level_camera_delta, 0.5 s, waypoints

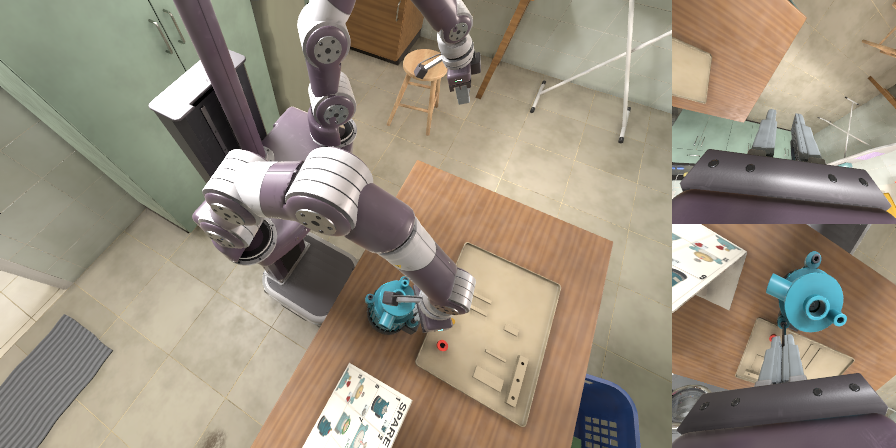R 173 719 126, 0 100 1, -11 -1 99, 5. L 326 583 676, 43 90 9, 14 -16 98, 24. Base. Camera 1004, -3 89 45, 100 3 0

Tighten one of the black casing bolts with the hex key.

R501501498499365499495 L500500500 B500500500
